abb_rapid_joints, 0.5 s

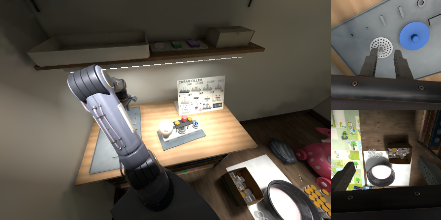R joints -20 -8 -25 102 -24 84 26, 326 -344 342, 0 0 -100, 47 88 0, 110. L joints 75 16 14 92 -19 54 61, 229 618 161, -2 4 -100, -91 -41 0, 28. Torso joints 556. Base. Head 43 47. Camera 29 55 749, 50 46 -73, 68 -73 0
T_ROB_R: MoveAbsJ [-20.0,-8.1,-24.7,101.9,-23.6,84.5,25.8], vmax, fine, tool0;
T_ROB_R: g_MoveTo 110.0;
T_ROB_L: MoveAbsJ [74.6,16.3,13.8,91.7,-18.7,54.4,61.1], vmax, fine, tool0;
T_ROB_L: g_MoveTo 28.3;
Set_torso [556.2];
Set_base [0.0,0.0,0.0];
Set_head [42.9,47.2];

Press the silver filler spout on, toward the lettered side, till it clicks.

T_ROB_R: MoveAbsJ [-20.0,-8.0,-24.7,102.0,-23.6,84.3,25.8], vmax, fine, tool0;
T_ROB_L: MoveAbsJ [78.9,30.0,9.1,68.4,-17.3,61.5,70.1], vmax, fine, tool0;
